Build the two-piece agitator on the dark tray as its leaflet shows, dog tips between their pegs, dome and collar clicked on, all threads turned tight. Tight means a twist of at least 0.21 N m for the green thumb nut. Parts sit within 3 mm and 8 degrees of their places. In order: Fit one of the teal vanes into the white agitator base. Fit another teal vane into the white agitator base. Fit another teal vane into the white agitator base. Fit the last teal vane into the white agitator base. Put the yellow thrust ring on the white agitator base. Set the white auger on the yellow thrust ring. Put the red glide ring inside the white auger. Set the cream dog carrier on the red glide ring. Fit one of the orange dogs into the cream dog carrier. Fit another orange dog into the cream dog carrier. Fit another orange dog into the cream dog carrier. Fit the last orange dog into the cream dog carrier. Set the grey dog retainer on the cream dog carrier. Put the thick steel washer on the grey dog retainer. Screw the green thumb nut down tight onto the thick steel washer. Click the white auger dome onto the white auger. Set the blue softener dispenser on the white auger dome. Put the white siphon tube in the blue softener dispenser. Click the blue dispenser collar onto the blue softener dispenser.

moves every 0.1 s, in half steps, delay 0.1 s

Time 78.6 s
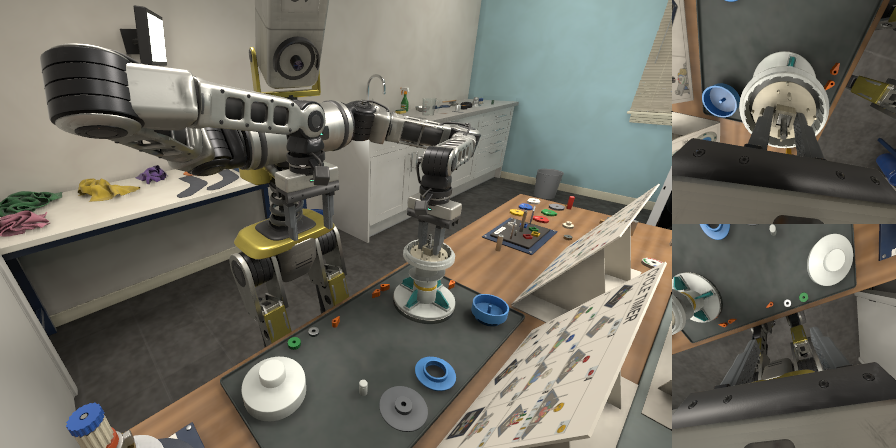C525 R484574394500600500416500445070e432504348 L554602419500600500433500574029e589551482

R442506420500522500500 L500442498
R439508417500522500500e385546516 L496436499
R439508417500522502500 L478444494
R441506416498522500500 L458462486500502500500
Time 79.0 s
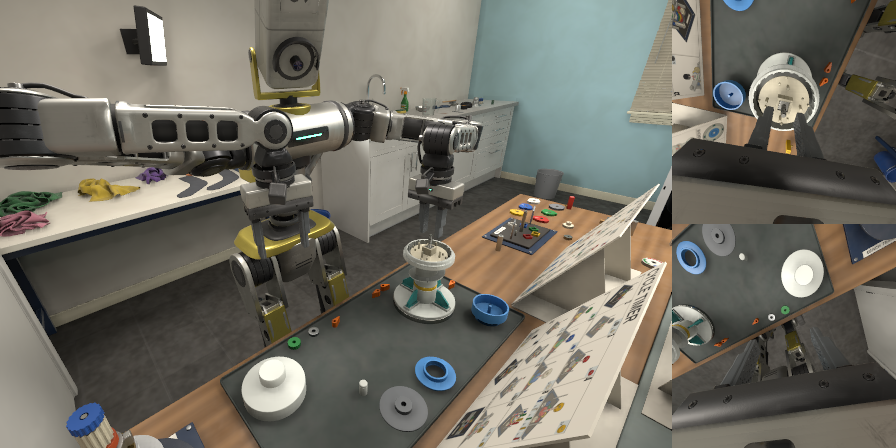C525 R474575379500600501409501458070e408513348 L553591419500600500433500574029e590546481

R439506417498524500500 L434502479
R439506417498524502500 L419540474500502500500e481518428
R442506418498522502500 L411558474500502502500
R447506423498520500500 L410560472500502502500
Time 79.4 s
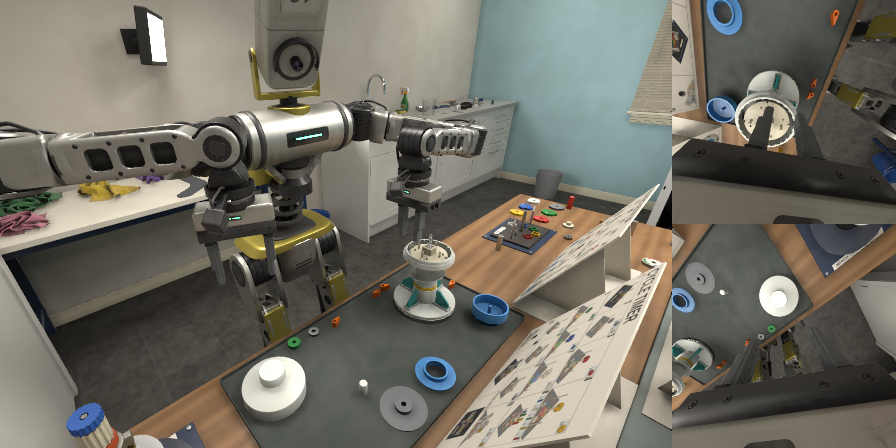C525 R459576359500600501403500476070e389525356 L538592414500600500434501575029e587547468

R458506439498518500500 L411560474500504500500
R470504455498512502500 L411558474
R485500477498506502500 L413558474500502500500
R494500493 L412560472500502502500
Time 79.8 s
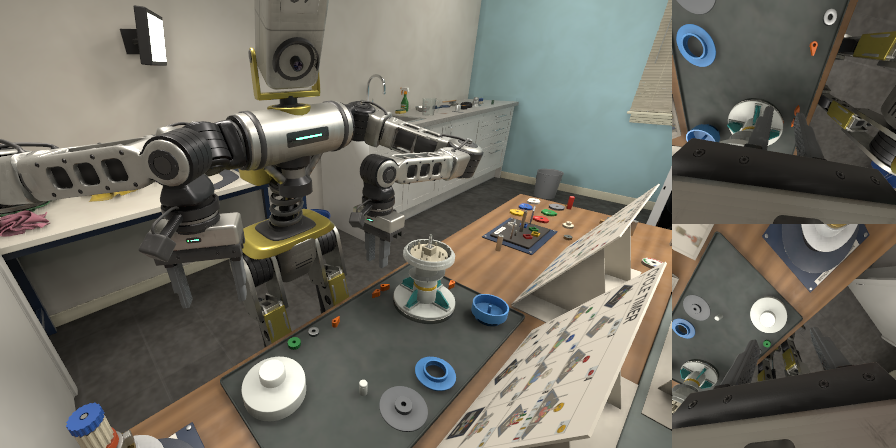C525 R451577347500600501401500487070e381532361 L518605408501600500436500577029e578555452

L415564473
L422570478498502500500
L439580482
L458586486500502500500
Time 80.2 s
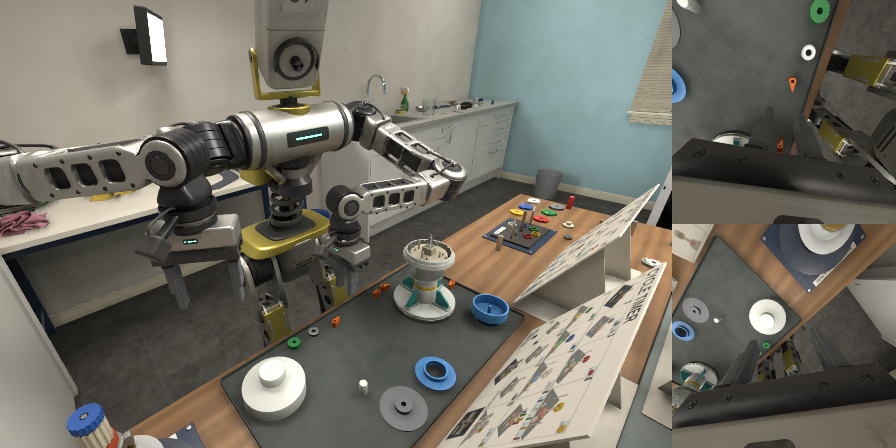C525 R451577347500600500401500487070e381532361 L501619403500600500437500578029e565564439

L478574492
L491556498
L498530500498500502500
hold
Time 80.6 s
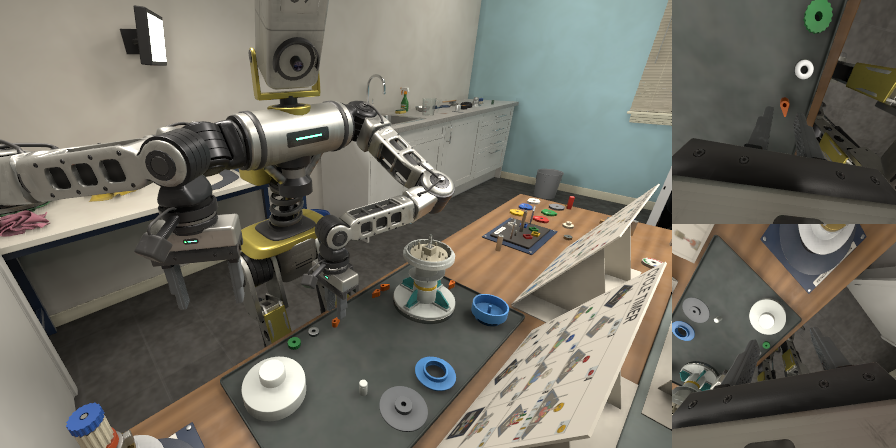C525 R451577347500600500401500487070e381532361 L496634402500600501437500578029e558571437

hold
hold
L500512498
L500524498500502498500
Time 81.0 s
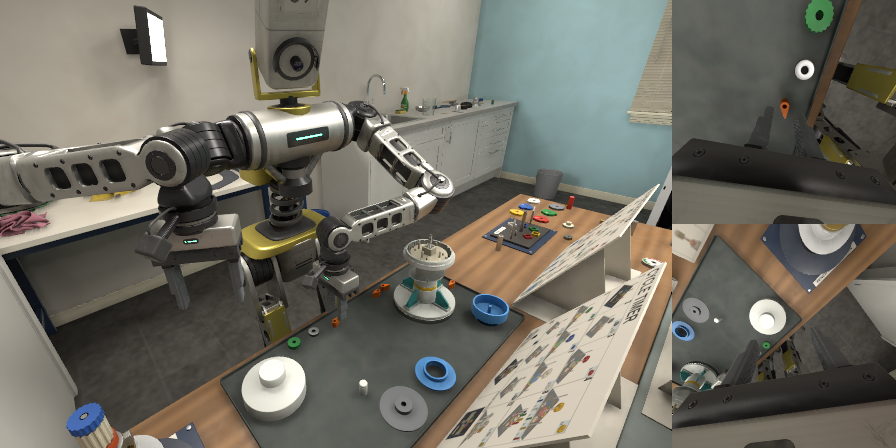C525 R451577347500600500401500487070e381532361 L496634401500600500437500578029e558572438

L498526498
L500522498
L500514500
hold
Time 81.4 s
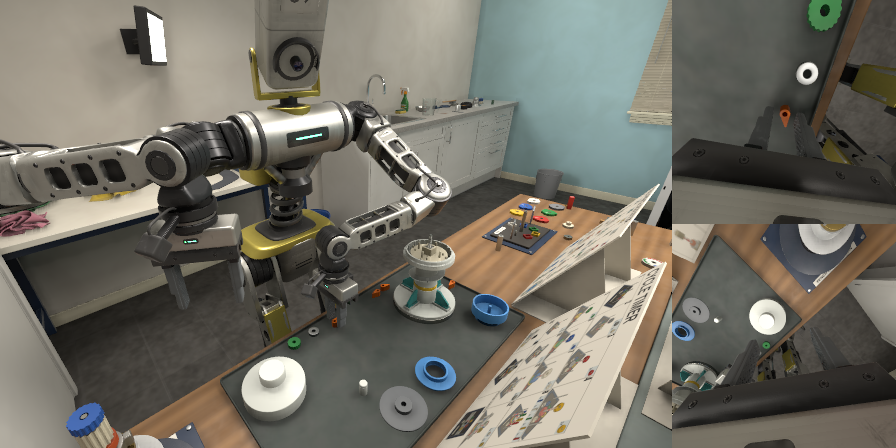C525 R451577347500600500401500487070e381532361 L496640401501600500438500579029e557574438

hold
L500500500500500500471
hold
hold
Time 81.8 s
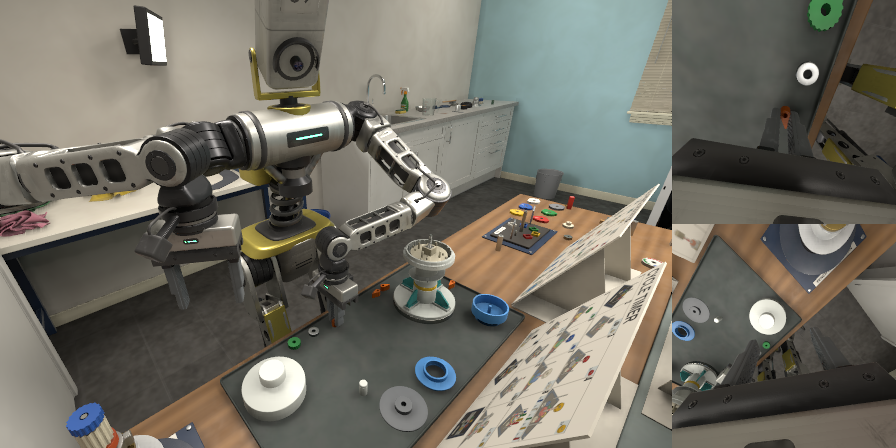C525 R451577347500600500401500487070e381532361 L496640401500600500438500579012e557574438

hold
L500496500
L500478500
L502454500
L504430501500498500500
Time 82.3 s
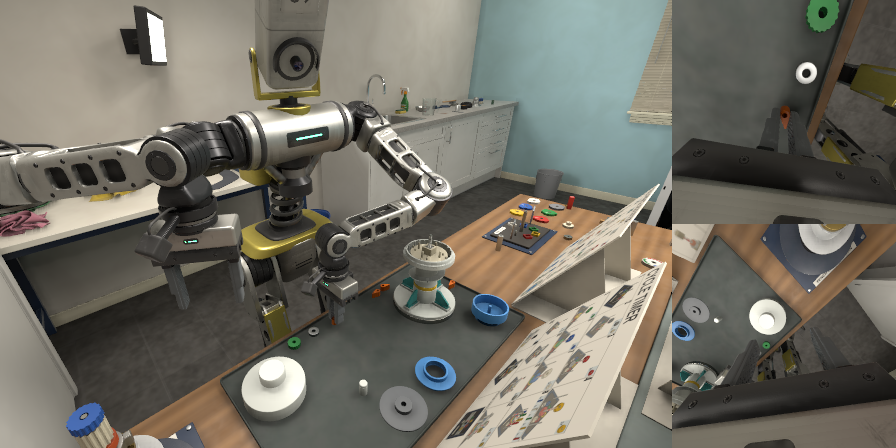C525 R451577347500600500401500487070e381532361 L496637401500600500438500579012e557573438

L507412503
L514402507500496500500
L522400510500492500500
L535404513502488500500
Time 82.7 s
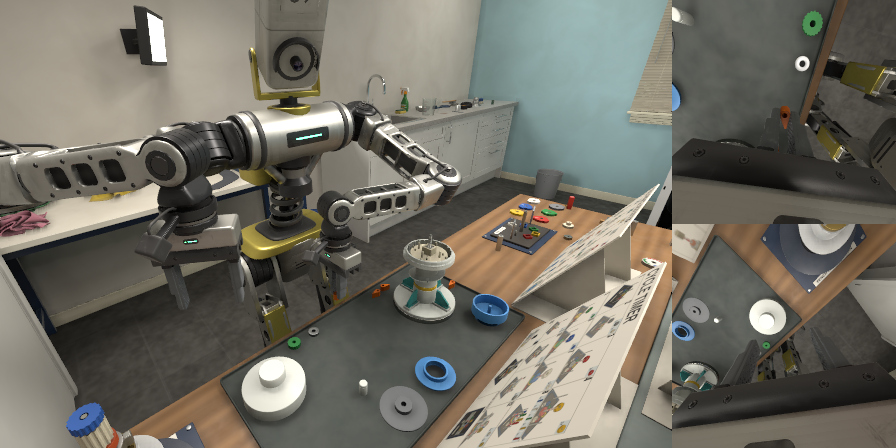C525 R451577347500600500401500487070e381532361 L498617402500600499436501577012e561566437

L546408517502484500500e542444514
L558416522500480500500e553436528
L567426527500476500500e554446542
L578440528502474500500e557442555
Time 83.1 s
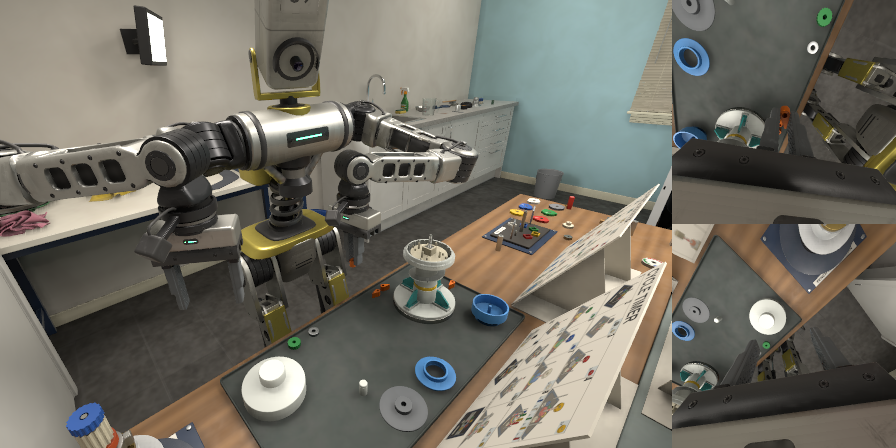C525 R451577347500600500401500487070e381532361 L509598406500600499427501568012e571554440

L584450531502472500500e560440571
L591460534502470500500
L593468535500468500500
L596472537500466500500
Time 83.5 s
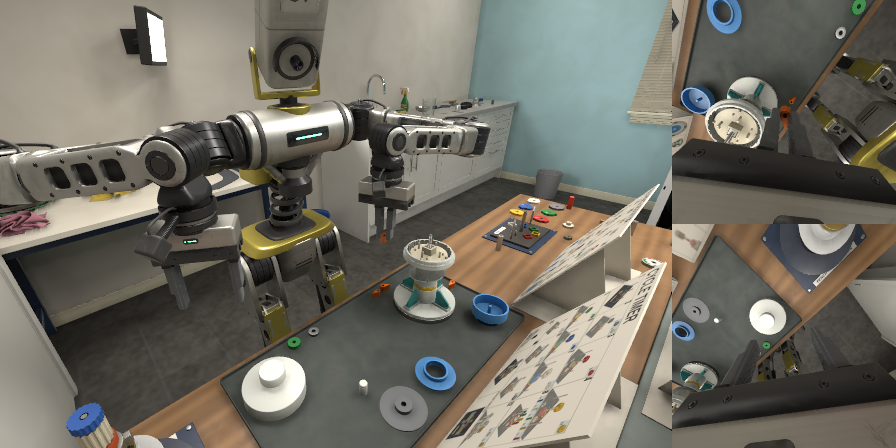C525 R451577347500600500401500487070e381532361 L528587413500600500414500550012e583543455

L596474537502466500500
L595480535502468500500
L593492533500468500500
L578524530500474500500
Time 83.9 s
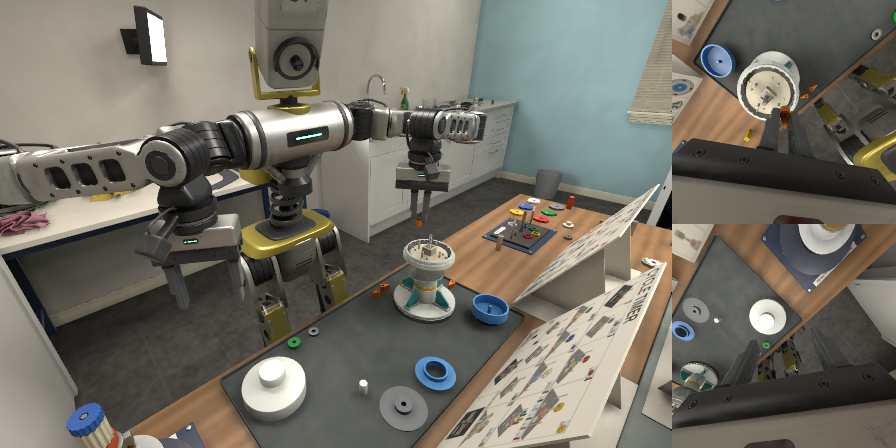C525 R451577347500600500401500487070e381532361 L549582421500600500404500527012e590540477

L558554522502480498500
L531560512
L511550504500496500500
L500528500
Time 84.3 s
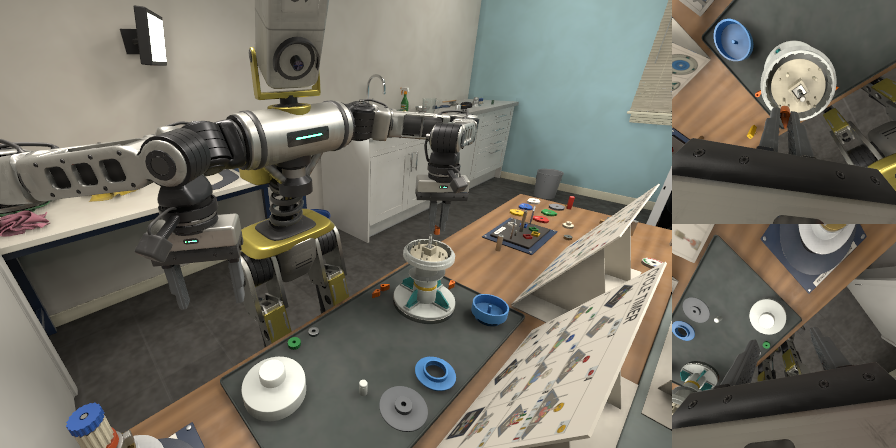C525 R451577347500600500401500487070e381532361 L559591425500600500401500515012e590543490

L500508500
hold
L500500500
L500502500
L500508498
L502512498500498500500
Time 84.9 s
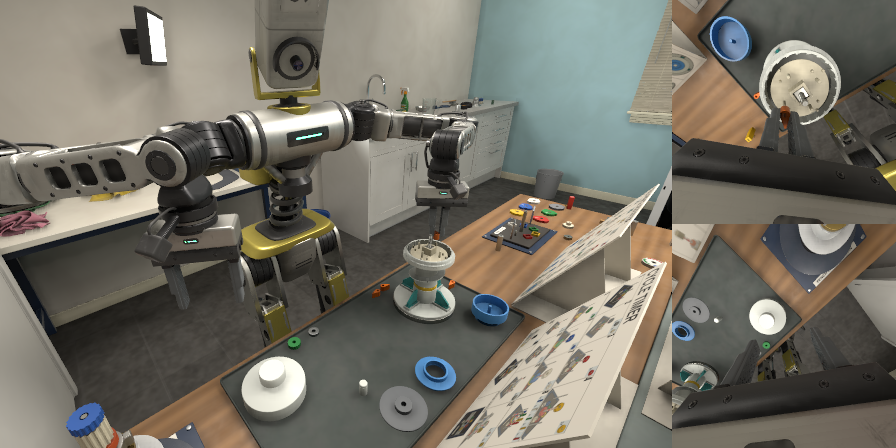C525 R451577347500600500401500487070e381532361 L559595425500600500401500515012e590545490

L502514498
L500512500500498500500
L500512500
L500514500
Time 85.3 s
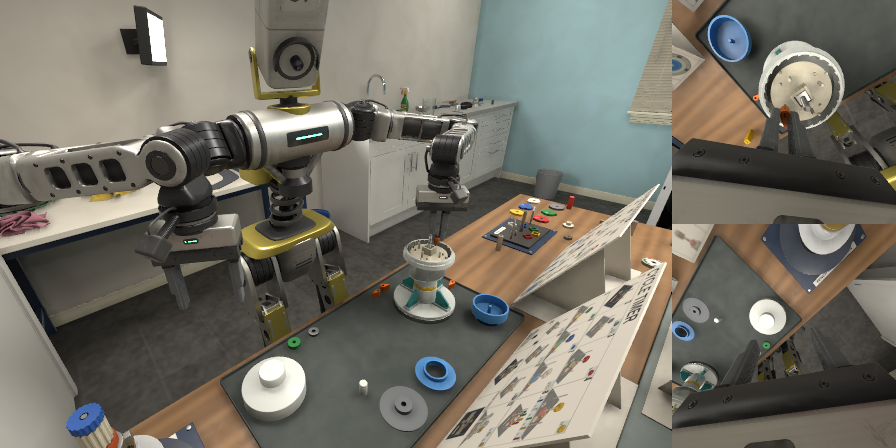C525 R451577347500600500401500487070e381532361 L559598425500600500401500513012e590546490

L500516500
L500516500
L500510500
L500504500
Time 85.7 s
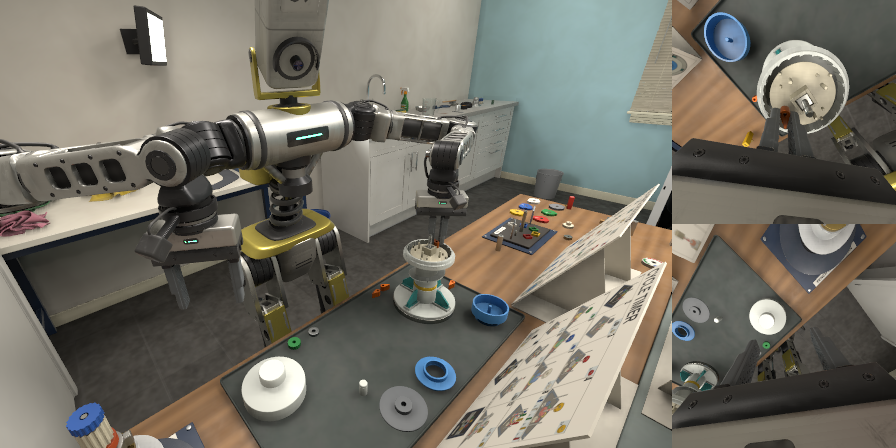C525 R451577347500600500401500487070e381532361 L559601425500600500401500513012e590547490

hold
hold
L500500500500500500510
L500500500500500500506
hold
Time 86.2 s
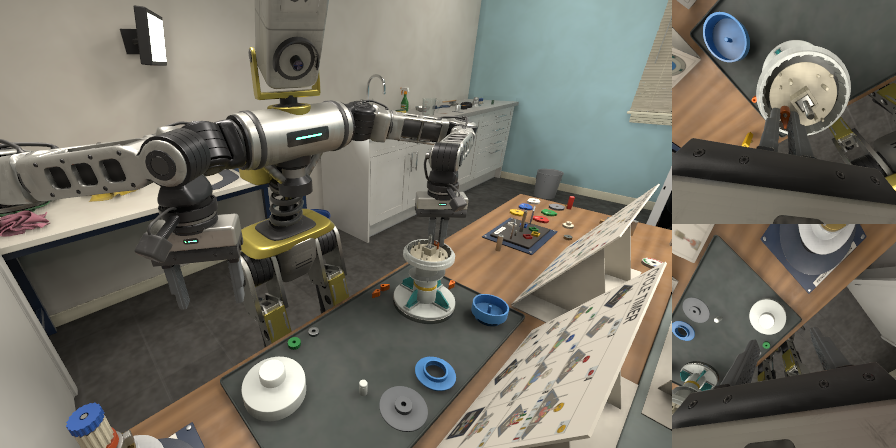C525 R451577347500600500401500487070e381532361 L559601425500600500401500513022e590548490

hold
L500488500
L500466500
L494444499500504500512
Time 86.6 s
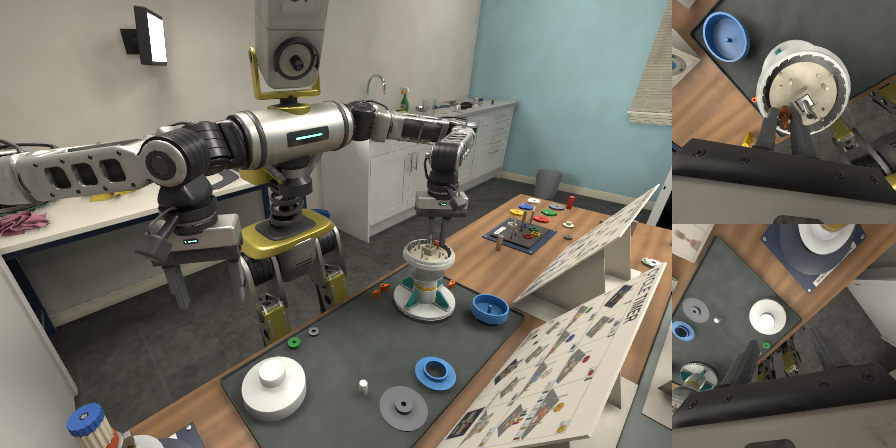C525 R451577347500600500401500487070e381532361 L559601425500600500401500513018e590547490

L484426501500510500500e506462491
L470438502500518500500e504466483
L452470504500530500500e500488473
L442500504500536500500
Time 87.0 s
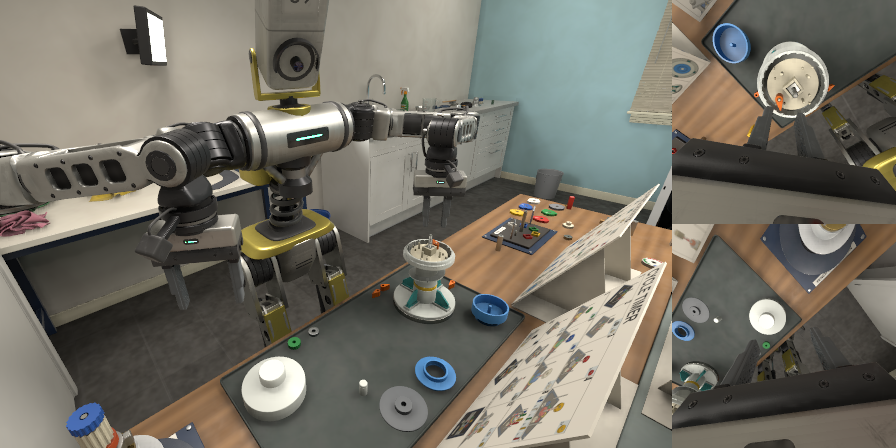C525 R451577347500600500401500487070e381532361 L556587425500600500402500521030e591541488

R500500500 L440518507500538500500
L442528506500538500500
L444532506500540500500
L448536505500540500500
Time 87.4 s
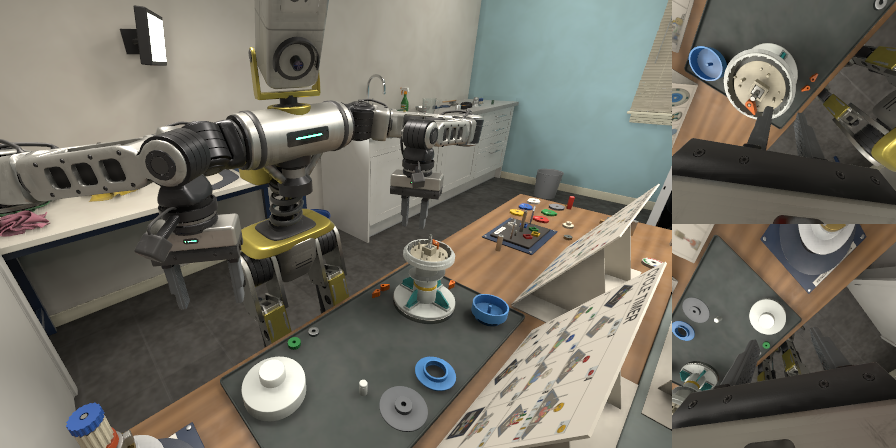C525 R451577347500600500401500487070e381532361 L543590426500600499412501547030e590543481

L452540504500538500500
L456544503500538502500
L462550504500538502500
L466554503500538500500
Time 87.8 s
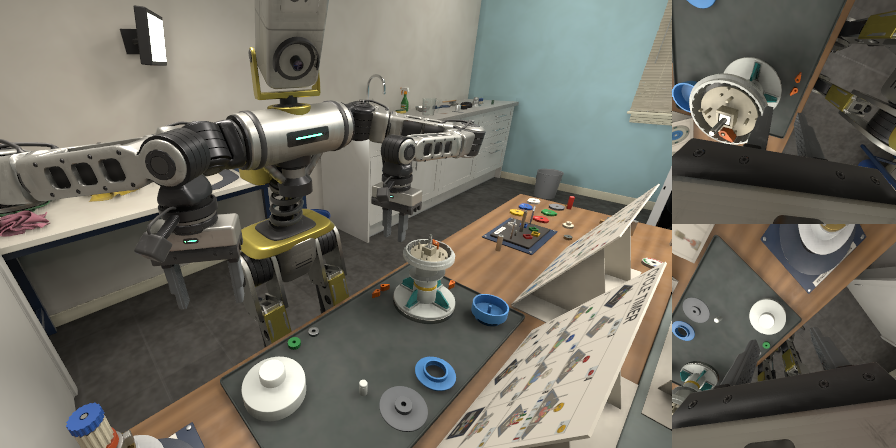C525 R451577347500600500401500487070e381532361 L533598427500600500429500571030e588549473

L470556502500538500500
L474566502500536500500
L476582501498532500500
L482586502498524500500
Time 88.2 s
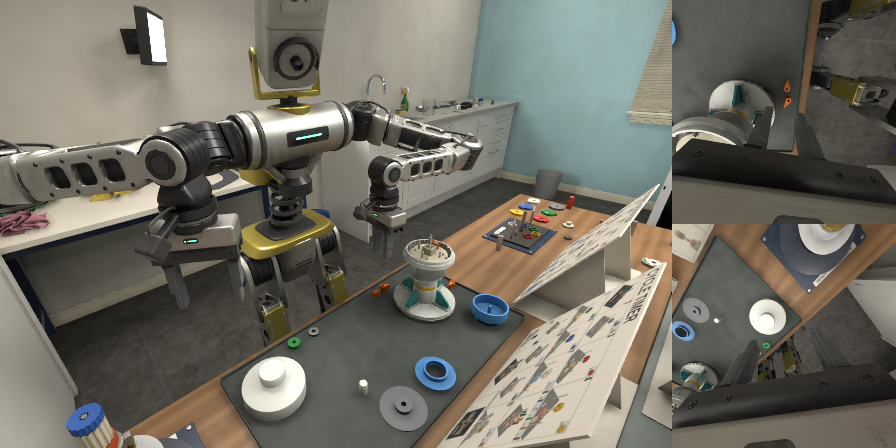C525 R451577347500600500401500487070e381532361 L527609428500600500449500586030e585556469

L490580502
L498570500500502500500
L500558500e492520502
L500538500
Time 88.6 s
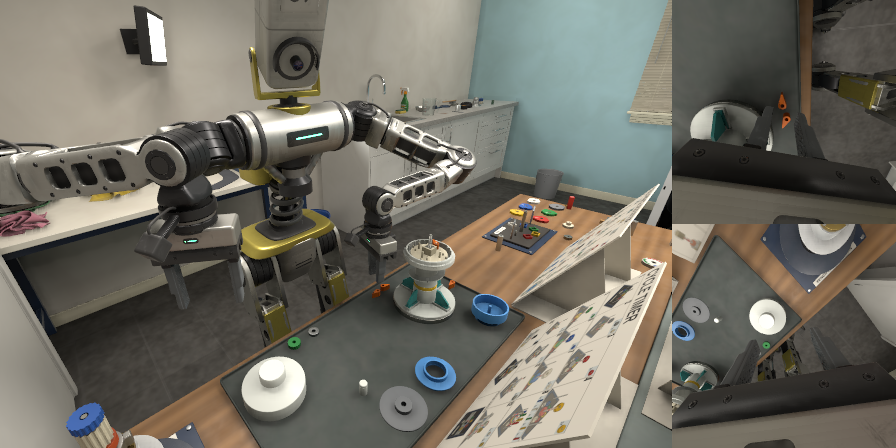C525 R451577347500600500401500487070e381532361 L523629428500600500462500593030e582565469

L500516500
L500504500
hold
hold
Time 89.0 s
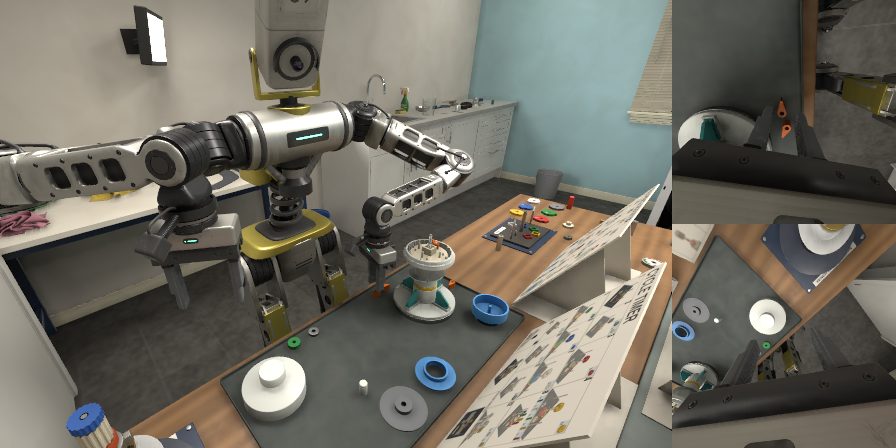C525 R451577347500600500401500487070e381532361 L523634428500600500462500593030e582566469

L500510498
L499522496
L499526496
L500522500
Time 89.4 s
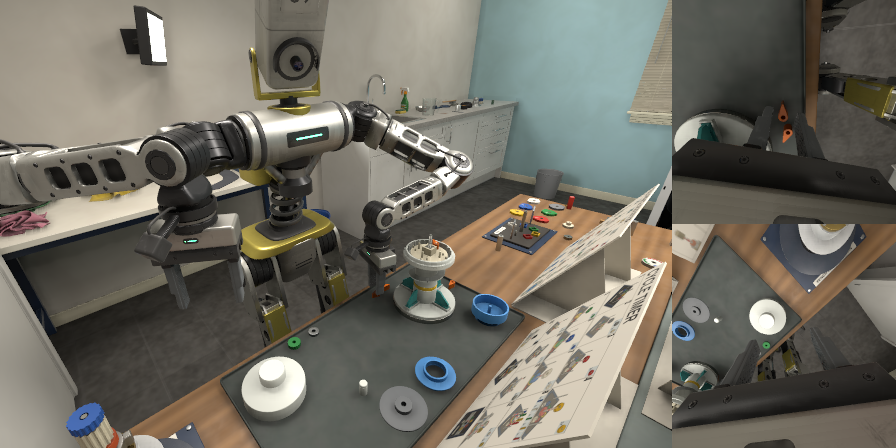C525 R451577347500600500401500487070e381532361 L523637428500600500462500592030e581568469

L500514500
hold
hold
L500500500500500500470
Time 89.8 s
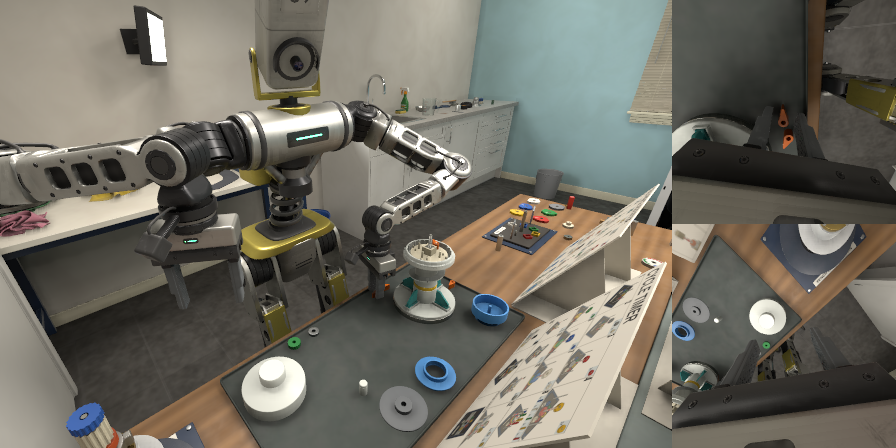C525 R451577347500600500401500487070e381532361 L523640428500600499462500593030e580569469

hold
hold
hold
L500496500
L500476500
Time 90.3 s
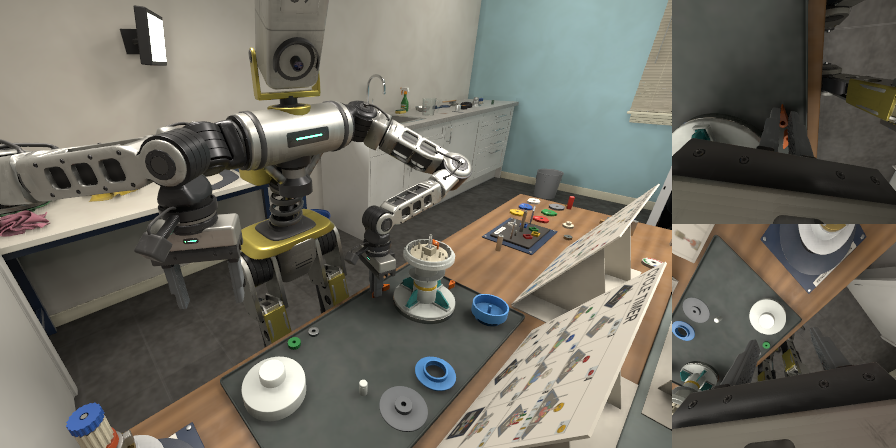C525 R451577347500600500401500487070e381532361 L523640428500600499462500593012e580569469

L502456500
L500442500
L500434500
L502426502
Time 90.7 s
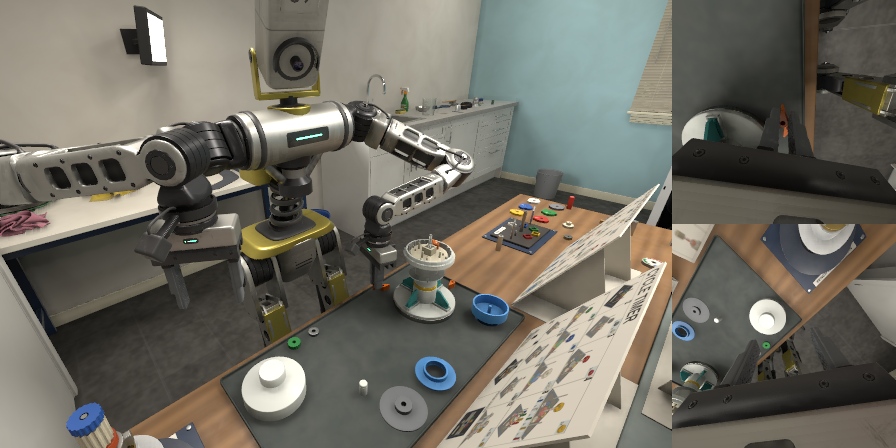C525 R451577347500600500401500487070e381532361 L523632428500600499462501593012e582566469

L504420501502502500500
L514410499502510500500
L528402496502518500500
L543410493500526500500
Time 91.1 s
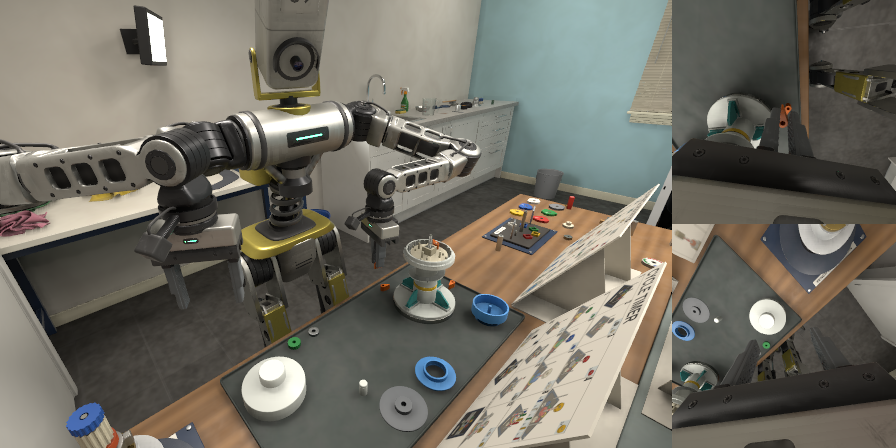C525 R451577347500600500401500487070e381532361 L525614427500600500465500594012e585557468

L554424493500534500500
L560440491502538500500
L560454491502538500500
L558464492500536498500
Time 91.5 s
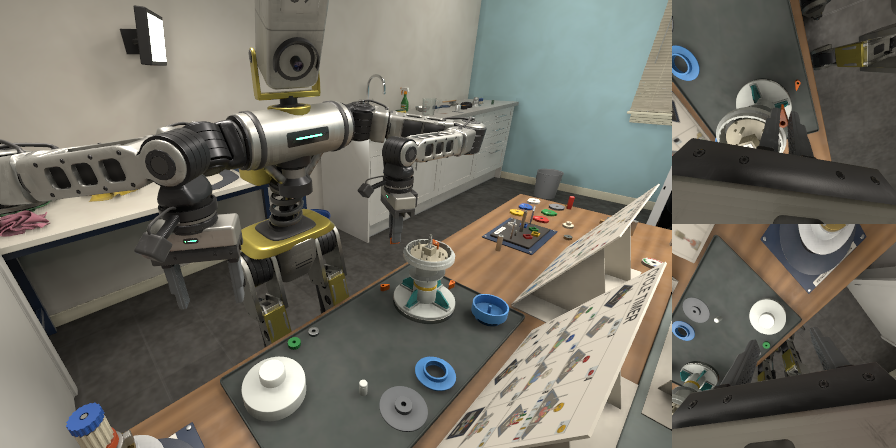C525 R451577347500600500401500487070e381532361 L536596426500600500488500599012e589545475

L554472493500534498500
L538500494500524500500
L522526497500514500500
L510526500
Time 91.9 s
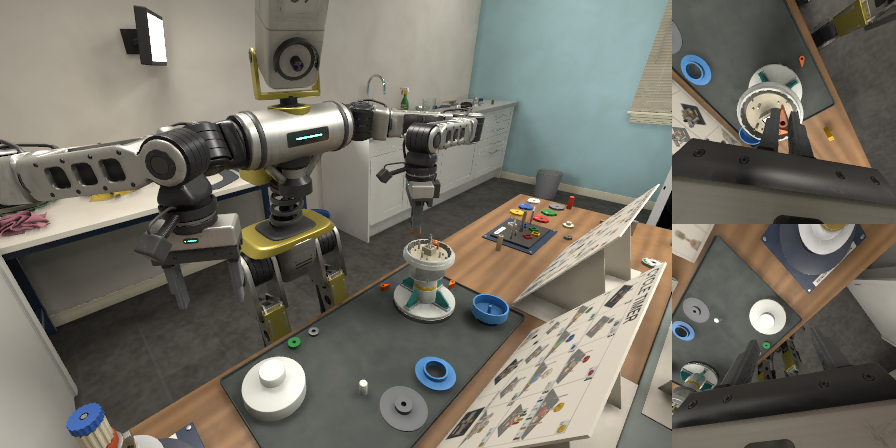C525 R451577347500600500401500487070e381532361 L546592424500600500512500599012e590541482

hold
hold
hold
hold
L498506500
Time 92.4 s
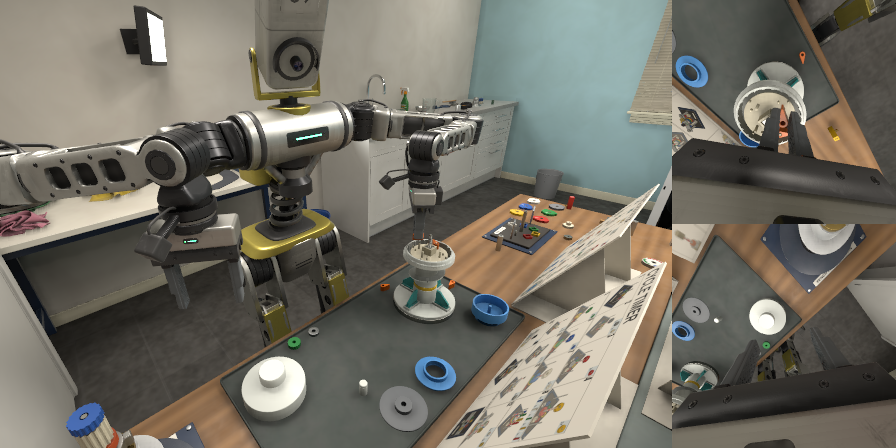C525 R451577347500600500401500487070e381532361 L548595424500600500514500599012e590543483

L496512501500498500500
L496516501
L498514500
L500512500
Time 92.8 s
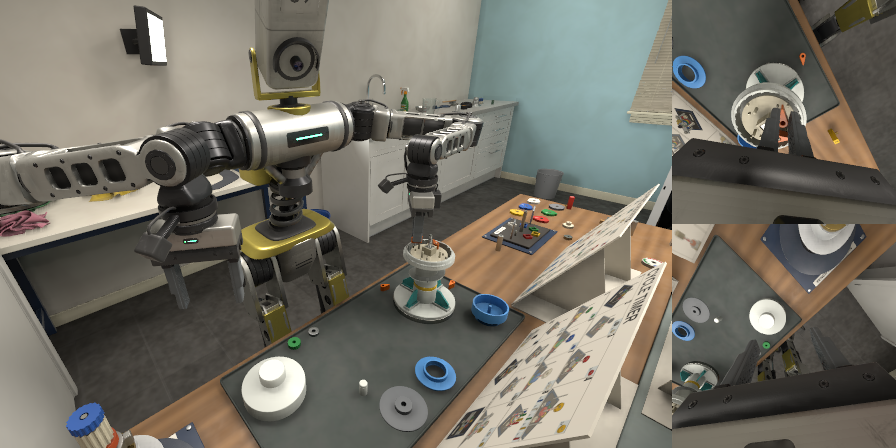C525 R451577347500600500401500487070e381532361 L547597425500600500513500599012e590544483

L500514500
L500518500
L500518500
L500510500
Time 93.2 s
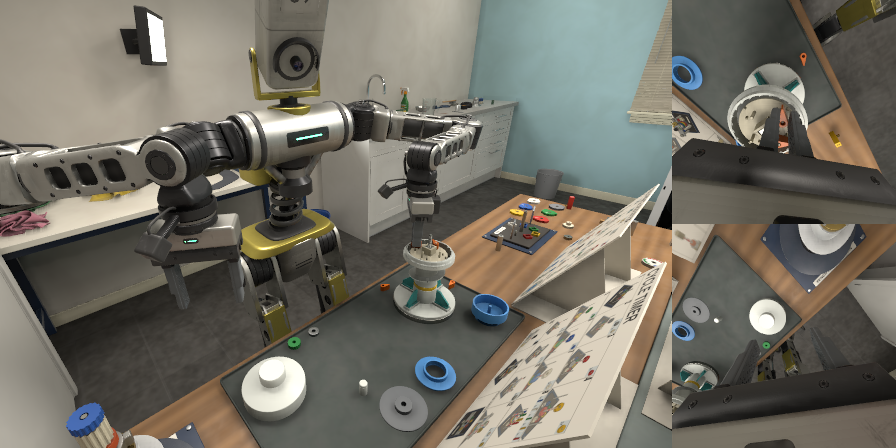C525 R451577347500600500401500487070e381532361 L547601425500600500513500599012e590546483

hold
hold
L500500500500500500510
L500500500500500500506
